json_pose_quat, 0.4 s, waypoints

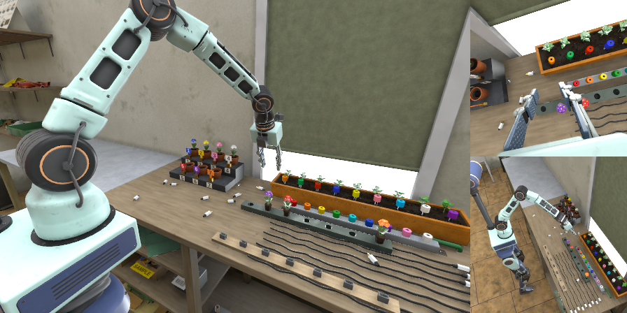R 610 -222 193, 43 1 -90, 1 -100 -1, 52. Base. Camera -149 -494 516, 82 46 -35, 49 -87 -1
{"arm": {"position": [0.610, -0.222, 0.193], "rotation": [0.005, -0.976, -0.003, -0.218], "gripper": 0.052}, "base": [0.000, 0.000, 0.000]}

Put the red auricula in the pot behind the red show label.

{"arm": {"position": [0.553, -0.312, 0.137], "rotation": [0.004, -0.976, -0.002, -0.217]}}
